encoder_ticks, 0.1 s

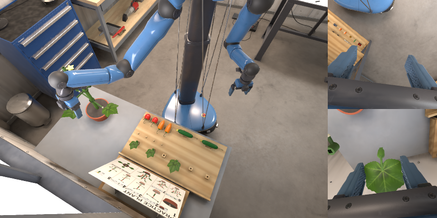R joints 57 49 73 1 -111 -18, 424 -741 352, 12 -14 -98, 63 78 -4, 68. L joints 0 -24 136 0 -112 0, 275 216 164, 0 0 -100, 0 100 0, 94. Torso joints 765. Base. Camera 907 -312 1158, -49 3 -87, 9 100 -2
2699,2602,2877,2062,785,1845,68,2048,1773,3598,2047,774,2047,94,765,0,0,2048

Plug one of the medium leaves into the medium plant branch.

2746,2680,2770,2061,781,1809,58,2048,1773,3598,2046,774,2048,94,765,0,0,2048
